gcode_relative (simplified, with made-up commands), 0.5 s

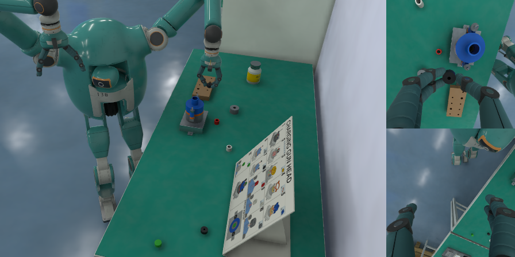R 321 -187 395, 0 0 -100, 0 100 0, 126, tips 0 -75 146, 12 74 147, -12 74 147. L 284 410 197, 2 -2 -100, -48 -88 1, 16, tips 0 16 145, 12 -17 147, -12 -17 146. Base. Camera 1526 -146 1067, -71 28 -64, 34 94 3

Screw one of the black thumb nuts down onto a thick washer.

T2 G91 G1 X0.0 Y0.0 Z0.0 A0.0 B0.0 C0.0 S1.6
M100 (base) 87.9 -76.8 10.7
